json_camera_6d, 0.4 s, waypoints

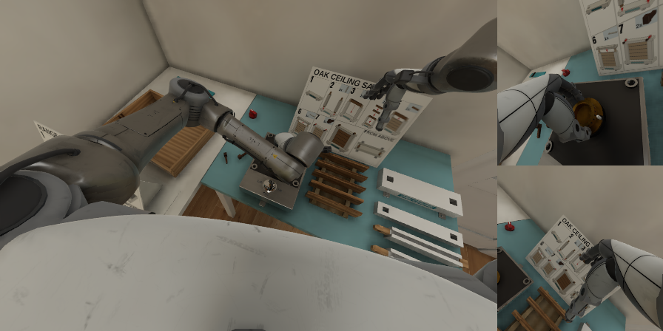R 358 -160 479, 0 47 88, 17 -87 46, 104, tips 9 -10 133, 25 112 135, 7 113 135, -11 113 131. L 140 -46 680, 0 47 89, 25 86 -45, 55, tips 13 -15 134, 26 -86 135, 7 -86 135, -11 -46 60. Base. Head 10 62. Camera 665, 0 -47 -88
{"right": {"position": [0.358, -0.160, 0.479], "rotation": [-0.985, -0.154, 0.082, 0.174, -0.871, 0.459], "gripper": 0.104, "thumb": [0.009, -0.010, 0.133], "index": [0.025, 0.112, 0.135], "middle": [0.007, 0.113, 0.135], "ring": [-0.011, 0.113, 0.131]}, "left": {"position": [0.140, -0.046, 0.680], "rotation": [0.969, -0.220, 0.112, 0.247, 0.857, -0.452], "gripper": 0.055, "thumb": [0.013, -0.015, 0.134], "index": [0.026, -0.086, 0.135], "middle": [0.007, -0.086, 0.135], "ring": [-0.011, -0.046, 0.060]}, "base": [0.000, 0.000, 0.000], "head": [0.176, 1.082]}

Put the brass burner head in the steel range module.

{"right": {"position": [0.358, -0.160, 0.479], "rotation": [-0.985, -0.153, 0.083, 0.174, -0.871, 0.459], "gripper": 0.104, "thumb": [0.009, -0.010, 0.133], "index": [0.025, 0.112, 0.135], "middle": [0.007, 0.113, 0.135], "ring": [-0.011, 0.113, 0.131]}, "left": {"position": [0.140, -0.046, 0.681], "rotation": [0.969, -0.219, 0.113, 0.247, 0.856, -0.454], "gripper": 0.074, "thumb": [0.012, -0.007, 0.134], "index": [0.025, -0.099, 0.135], "middle": [0.007, -0.098, 0.136], "ring": [-0.011, -0.045, 0.067]}, "base": [0.000, 0.000, 0.000], "head": [0.178, 1.081]}
